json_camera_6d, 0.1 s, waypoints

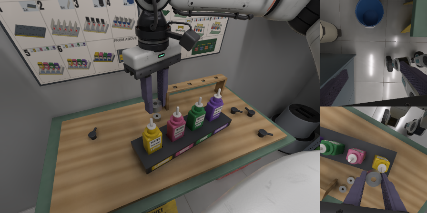R -13 -5 419, 0 74 67, -75 45 -49, 35. L -400 386 181, 0 75 67, 85 -35 40, 128. Base. Head -32 42. Camera 507, 0 -75 -67
{"right": {"position": [-0.013, -0.005, 0.419], "rotation": [0.662, 0.503, -0.556, -0.750, 0.445, -0.490], "gripper": 0.035}, "left": {"position": [-0.400, 0.386, 0.181], "rotation": [-0.530, -0.565, 0.633, 0.848, -0.353, 0.395], "gripper": 0.128}, "base": [0.000, 0.000, 0.000], "head": [-0.559, 0.729]}

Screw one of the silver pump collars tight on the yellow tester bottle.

{"right": {"position": [-0.021, 0.007, 0.411], "rotation": [0.653, 0.503, -0.566, -0.757, 0.432, -0.490], "gripper": 0.021}, "left": {"position": [-0.400, 0.386, 0.182], "rotation": [-0.530, -0.565, 0.632, 0.848, -0.354, 0.395], "gripper": 0.128}, "base": [0.000, 0.000, 0.000], "head": [-0.555, 0.726]}
